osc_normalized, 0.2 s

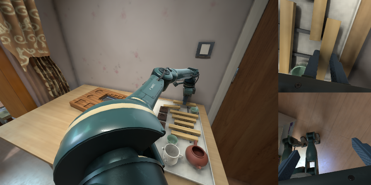R 336 -344 1115, 0 0 -100, 0 -100 0, 110. L 522 594 860, 1 1 -100, 57 82 1, 23. Base. Head 75 29. Camera 53 88 1268, 23 85 -48, 96 -27 0

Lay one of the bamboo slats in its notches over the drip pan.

[0.000, 0.000, 0.000, 0.000, 0.000, 0.000, -1.00, -0.091, 0.031, 0.067, -0.010, 0.009, -0.074, 0.77, 0.000, 0.000, 0.000, 0.000, 0.000]
